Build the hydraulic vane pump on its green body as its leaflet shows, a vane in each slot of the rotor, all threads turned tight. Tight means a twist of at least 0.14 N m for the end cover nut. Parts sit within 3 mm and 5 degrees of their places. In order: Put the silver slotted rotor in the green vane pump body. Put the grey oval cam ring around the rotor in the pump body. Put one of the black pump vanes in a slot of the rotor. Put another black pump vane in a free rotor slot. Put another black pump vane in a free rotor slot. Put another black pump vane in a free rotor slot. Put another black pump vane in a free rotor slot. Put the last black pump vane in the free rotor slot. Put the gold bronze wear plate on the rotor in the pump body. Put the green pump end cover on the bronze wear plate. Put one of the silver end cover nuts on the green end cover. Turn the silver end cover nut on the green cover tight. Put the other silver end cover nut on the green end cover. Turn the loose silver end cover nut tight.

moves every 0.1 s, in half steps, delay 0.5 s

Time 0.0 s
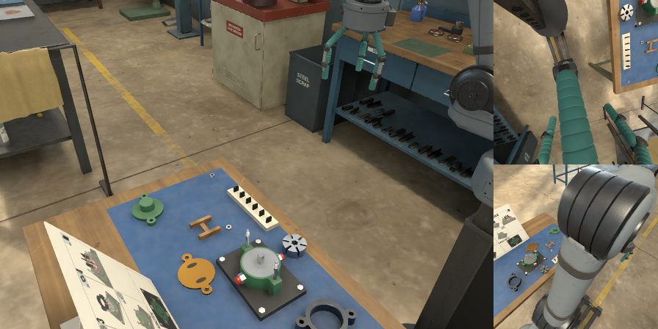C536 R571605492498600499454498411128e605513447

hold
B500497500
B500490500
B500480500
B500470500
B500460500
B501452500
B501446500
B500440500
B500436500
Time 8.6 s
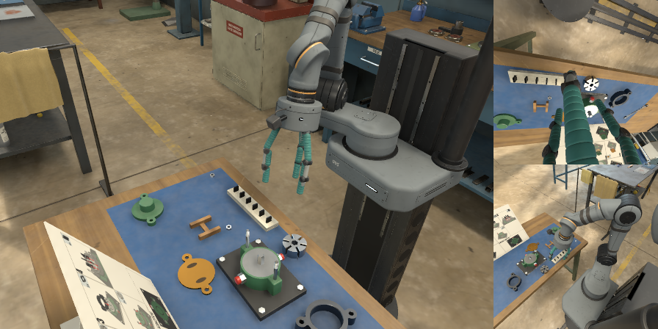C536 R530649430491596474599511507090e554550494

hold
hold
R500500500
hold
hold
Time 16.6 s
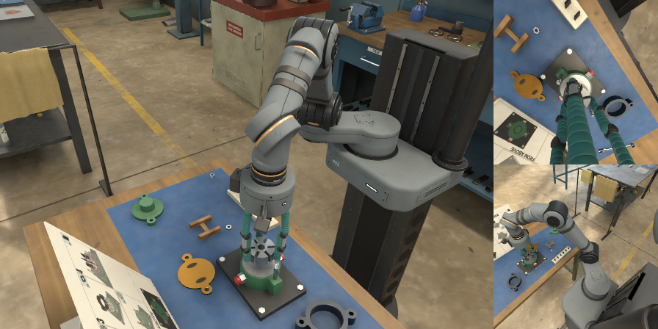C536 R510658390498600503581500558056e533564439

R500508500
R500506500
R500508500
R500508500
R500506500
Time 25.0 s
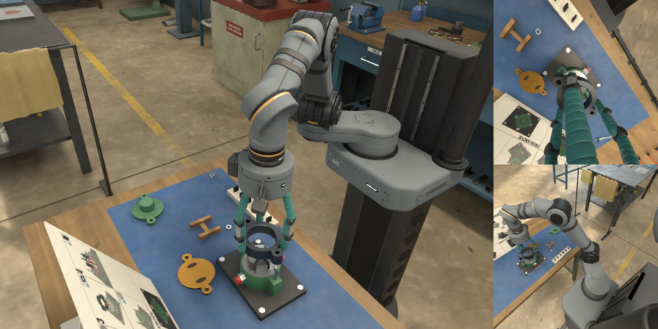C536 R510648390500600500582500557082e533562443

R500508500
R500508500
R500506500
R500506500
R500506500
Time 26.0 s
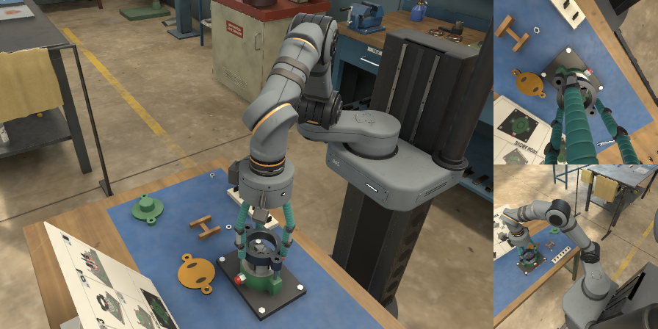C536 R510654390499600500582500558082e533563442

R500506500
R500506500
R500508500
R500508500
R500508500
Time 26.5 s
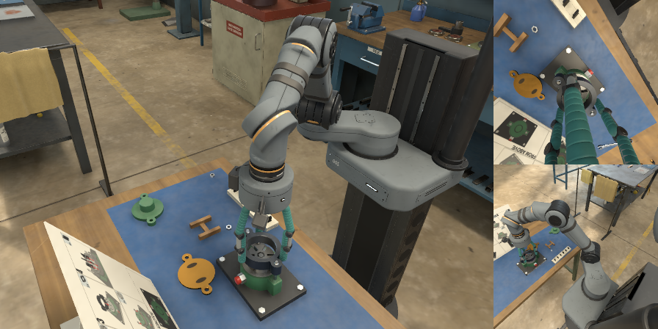C536 R510657390500600500582500557082e532564441

R500506500
R502506500
R500506500
R500508500
R500506500
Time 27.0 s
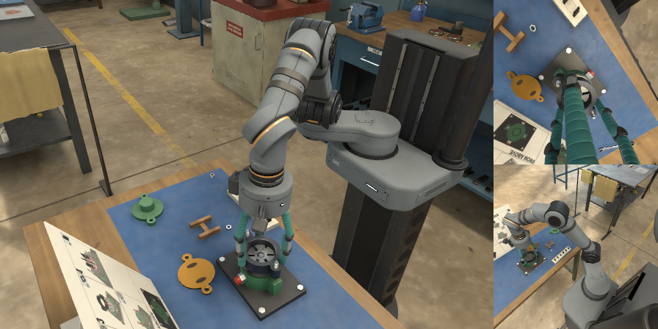C536 R510660390500600500582500557082e532565440

R500504500
hold
hold
R500496500
hold
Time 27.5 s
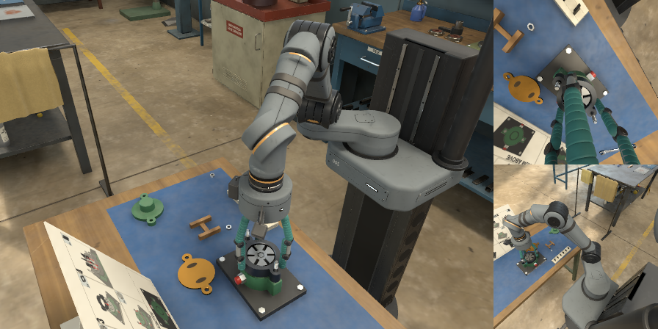C536 R510663390500600500582500557082e532566439

hold
hold
R500500500500500500510
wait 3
R500496502
R502480502
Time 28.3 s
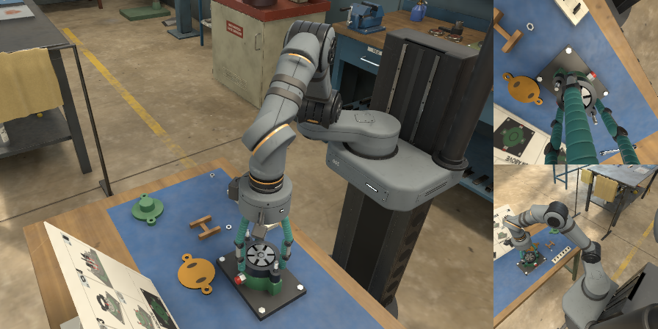C536 R510663390499600500582500557084e532566439

R502464512498490502500
R505452536495466505500
R509454562493442507500
R510466580492428510500
R511484583492424512500
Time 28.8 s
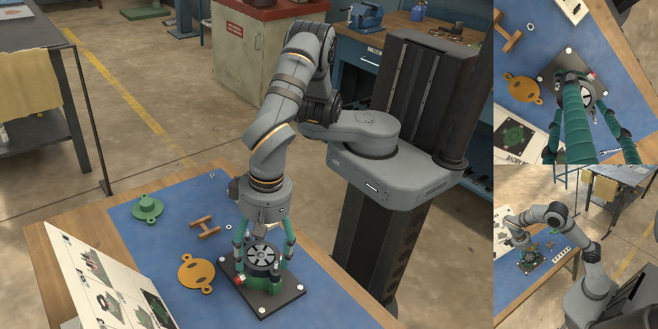C536 R510661390499600500582500557093e532565440

R511498583493422514500
R511504583495422517500
R509510584498422519500
R509514582498424519500
R508522578500426520500
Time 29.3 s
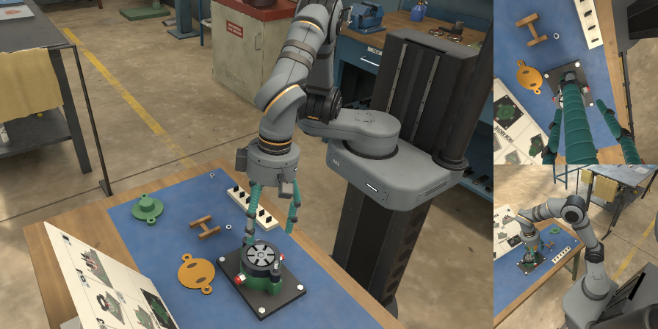C536 R512651406493599491542511590093e539555462

R506526568500434520500
R503530553501446516500
R499530537500462512500
R498526519501480506500
R499518506502492502500
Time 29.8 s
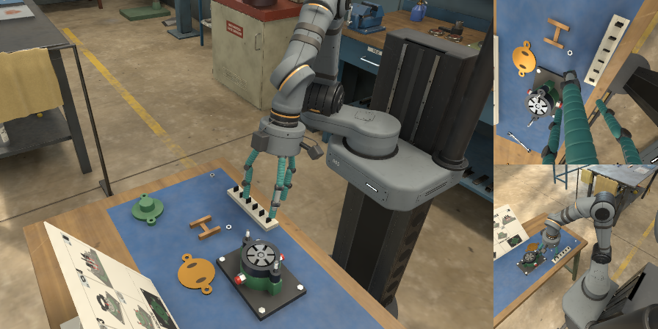C536 R515655428485597480469515594093e548550486

R500510500
R500504498500500500500
hold
hold
hold
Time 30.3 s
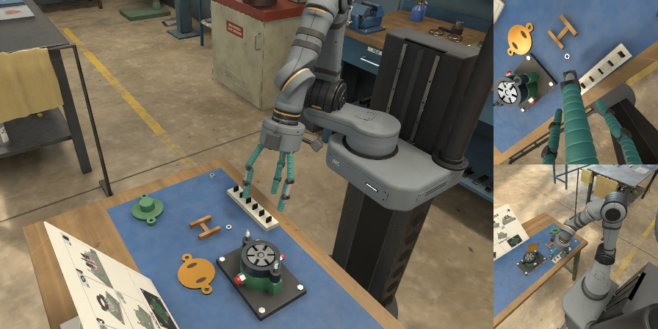C536 R515662436483595475440510580093e550550491

R500500498502500500460
R502502498505500497460
R501508494511500494460e489510478
R503512493514500491460
R505514493518500488460
R504516489520500486460
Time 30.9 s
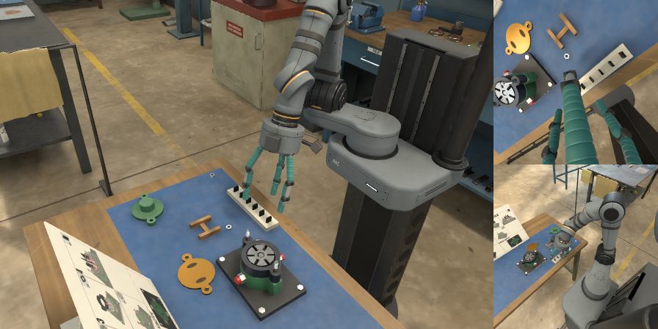C536 R515662436483595475440510580093e549550490

R501518487518500488460
R502518491516500489500
R505516495513500491500
R503516495509500494500
R501516496505500497500
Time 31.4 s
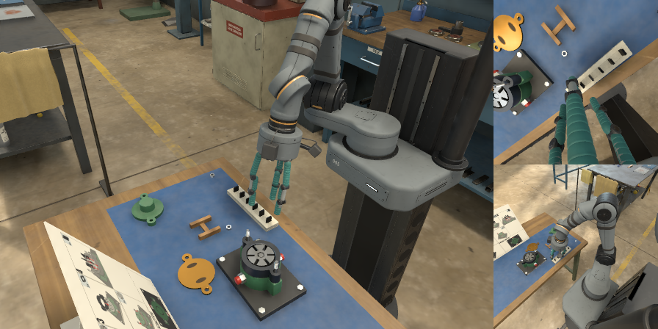C536 R516665434491599487441505580055e544553480

R500516500
R500514500
R500512502
R500508500
R500506500
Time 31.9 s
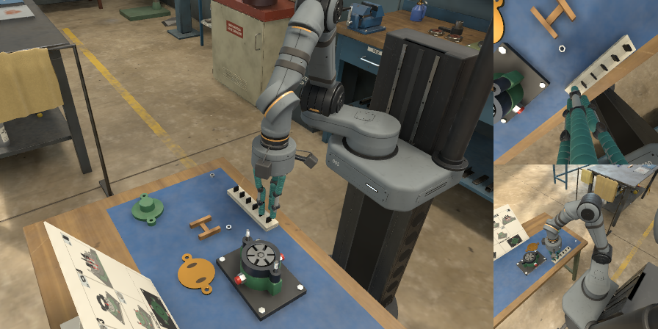C536 R517669432500600499441500581019e538556470

hold
hold
hold
R500500498500500500480
hold
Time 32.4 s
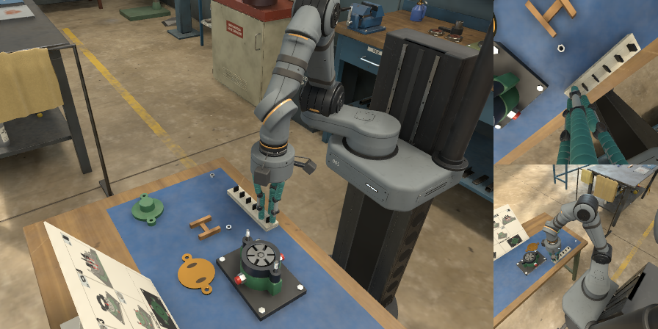C536 R517672432500600500441500581019e537557469

hold
hold
hold
hold
hold
hold
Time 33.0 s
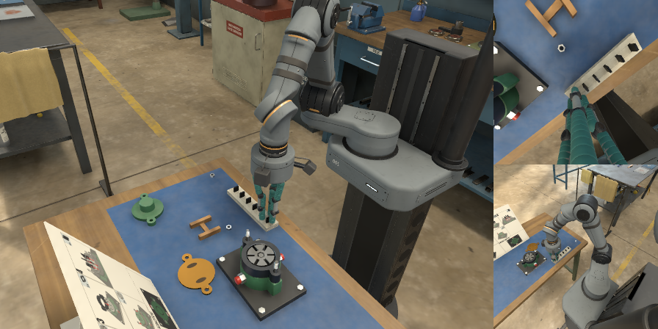C536 R517673432500600500441500581009e537557468

hold
hold
R500492500
R500482500
R498464492496496503500
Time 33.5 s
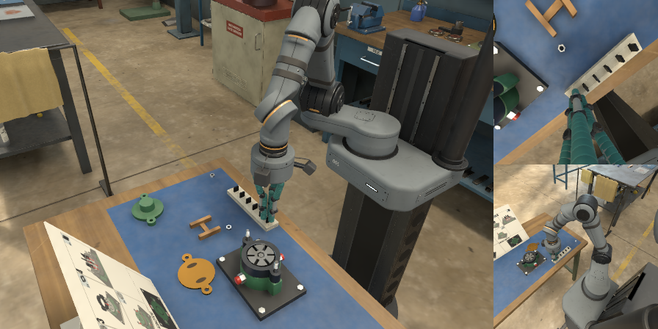C536 R517673432500600500441500581008e537557468

R496444478487492507500
R490432453478488513500
R483428426467480519500
R478432404468474521500
R478438394475470519500
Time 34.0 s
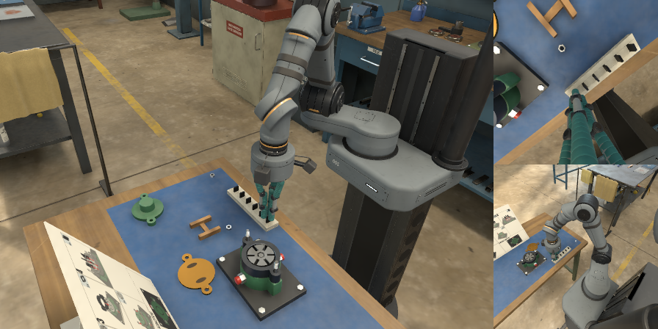C536 R516670432500600499441500581007e539556471

R477452388494468511500
R477466388515468501500
R479486398529470494500
R483504416537474490500
R489520439533482491500
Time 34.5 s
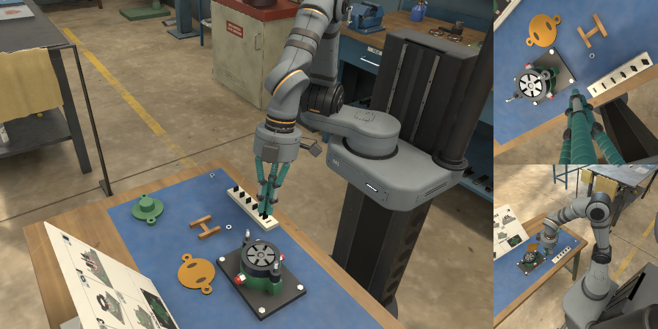C536 R513652414488596475427508568007e544552477

R495534464523490493500
R497536484511494496500
R497526496
R500514500500500500500
hold
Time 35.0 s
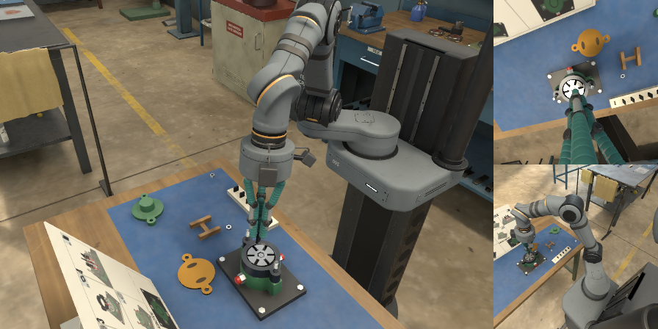C536 R507647388497600492411501546007e533561444

hold
hold
hold
hold
hold
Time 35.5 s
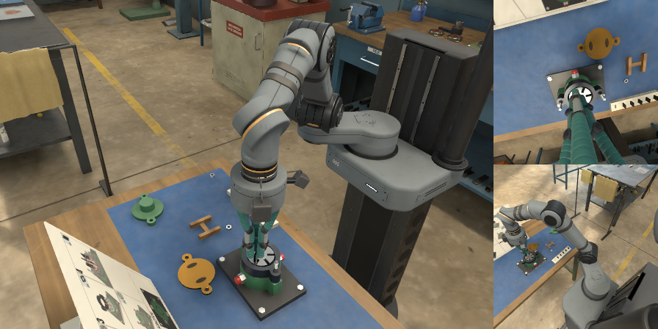C536 R507653385500600500410500543007e531565437

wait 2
R500504502502502500500
R500506502
R498508500502502500500
R500510500
R500510500
R500508500
R500508500
